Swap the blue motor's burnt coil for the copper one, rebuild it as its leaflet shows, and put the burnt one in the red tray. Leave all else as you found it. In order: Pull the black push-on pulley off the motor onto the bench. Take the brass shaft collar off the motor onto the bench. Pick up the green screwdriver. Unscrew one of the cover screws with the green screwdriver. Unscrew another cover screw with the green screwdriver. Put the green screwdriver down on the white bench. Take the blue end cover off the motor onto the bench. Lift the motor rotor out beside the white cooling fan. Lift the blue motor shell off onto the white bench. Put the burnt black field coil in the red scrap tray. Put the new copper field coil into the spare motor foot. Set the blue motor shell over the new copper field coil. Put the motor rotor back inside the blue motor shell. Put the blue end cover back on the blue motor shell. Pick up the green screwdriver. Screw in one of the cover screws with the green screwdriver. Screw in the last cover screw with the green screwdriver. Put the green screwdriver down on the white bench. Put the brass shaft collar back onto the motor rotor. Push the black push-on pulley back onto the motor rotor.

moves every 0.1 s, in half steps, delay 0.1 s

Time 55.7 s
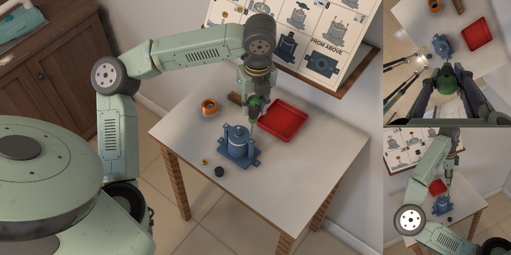C555 R520700402498600501592501539031e435668405

R500502500500428500500
R501502501501470501500
hold
hold
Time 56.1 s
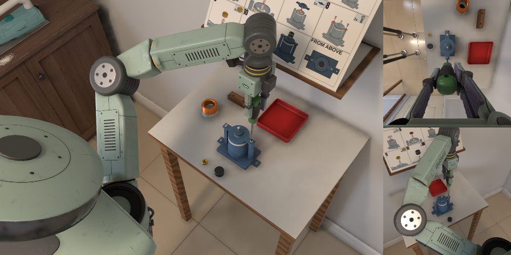C555 R520700402498600500566501575031e435667404

R499496501
R499490501500510500500
R500490500500550500500
R501494499500592500500
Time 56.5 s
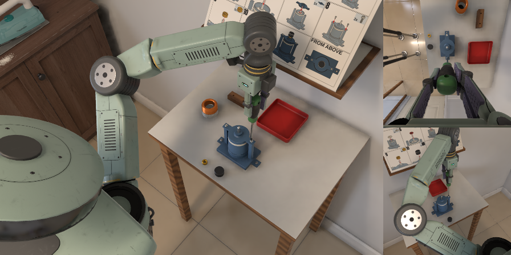C555 R520699402498600500576501565031e436668405

R503498500501614501500
R501500499501618501500
R501500499500620500500e511528515
R501500499499620501500e504516507
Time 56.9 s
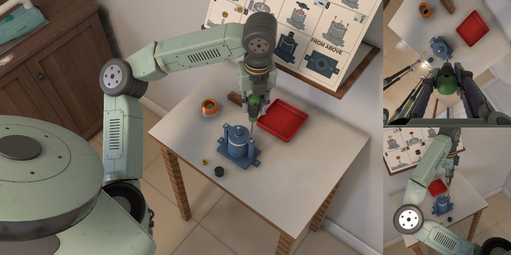C555 R520699402499600502599501487031e439675409

R499500499499620501500e500506503
R499500499500620500500e496502501
R499500499500618500500e497506503
R499500499500618500500e496500501
